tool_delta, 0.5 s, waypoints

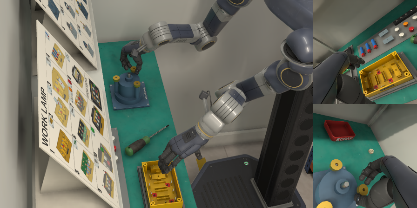R -53 1265 1465, 0 100 0, -78 0 62, 27, tips 16 22 125, 24 65 125, 6 63 125, -10 40 65, -22 39 59. L 108 1208 985, 0 100 0, 96 0 27, 96, tips 15 12 123, 21 -106 124, 4 -106 125, -13 -107 122, -28 -104 102. Base. Camera 2146, 2 70 71, 100 -3 0

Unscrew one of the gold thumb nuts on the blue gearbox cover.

R499500500501500431473t505548478i497479492m499480490r500500497l501500498 L500500500500499500500 B500500500
